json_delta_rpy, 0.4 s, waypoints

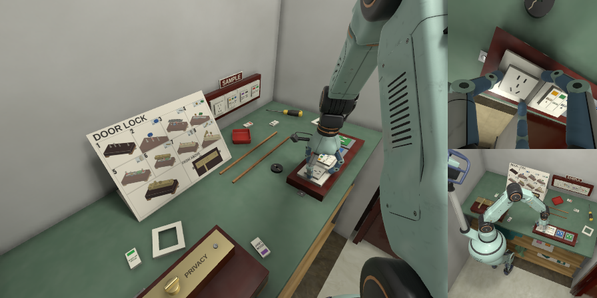R 284 -371 56, 0 -1 -100, 8 -100 1, 73, tips 0 -45 146, 38 22 146, -39 22 146. Base. Camera 65 182 547, 65 -48 -60, -63 -77 -6

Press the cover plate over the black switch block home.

{"arm": {"position": {"x": 2.2, "y": 0.7, "z": 16.4}, "rotation": {"roll": 0.4, "pitch": -0.1, "yaw": 0.5}, "grip": 0.57, "thumb": {"thumb_x": 0.0, "thumb_y": -2.0, "thumb_z": 1.0}, "index": {"index_x": 6.0, "index_y": 4.0, "index_z": 1.1}, "middle": {"middle_x": -2.9, "middle_y": 2.9, "middle_z": 1.5}}, "base": {"forward": -0.1, "left": 0.0, "turn_left": 0.0}}
